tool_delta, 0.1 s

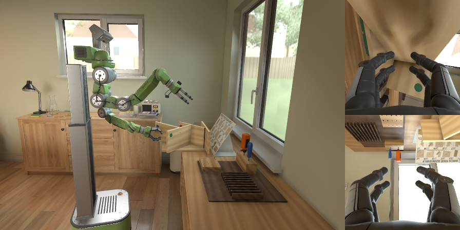R 109 169 1329, 77 64 3, -4 0 100, 62, tips 19 -39 146, 18 39 147, -18 39 147, -18 -39 147. L -99 525 1650, 95 30 11, 30 -95 2, 34, tips 18 25 147, 18 -25 147, -18 -25 146, -18 25 147. Base. Camera 1362, 0 20 98, 100 -1 0

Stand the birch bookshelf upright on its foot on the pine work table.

R500500501500500500501i500500500m500500500r500500500 L498451500502494501499t500500500i500500500m500500500r500500500 B500500500
